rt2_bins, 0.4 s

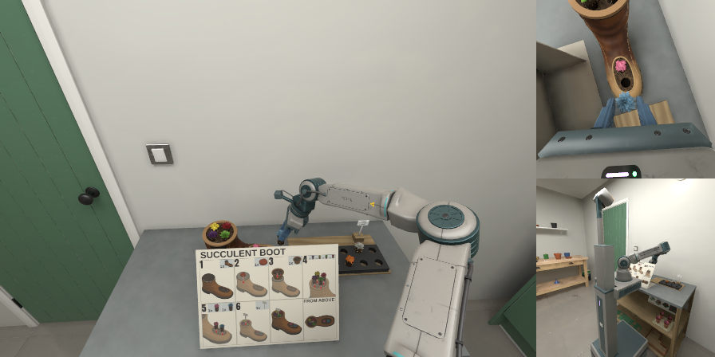R 630 66 177, 7 40 -92, 98 -21 -1, 37. Base. Camera 13 147 822, 83 -4 -55, -5 -100 0

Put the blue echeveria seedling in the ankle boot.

0 129 135 122 127 127 129 181 128 128 128
